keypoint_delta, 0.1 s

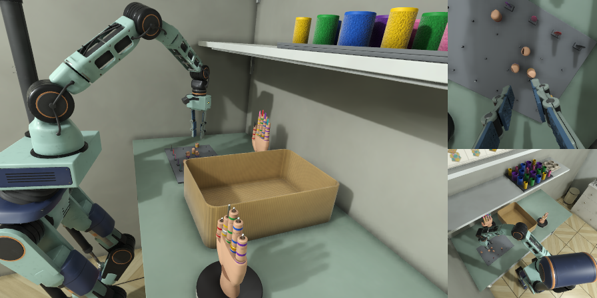R -99 413 1153, -1 100 -1, -90 0 44, 32. Base. Camera 531, 2 39 92, 100 -6 0

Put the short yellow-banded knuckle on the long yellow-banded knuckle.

R494525553500500499502500502
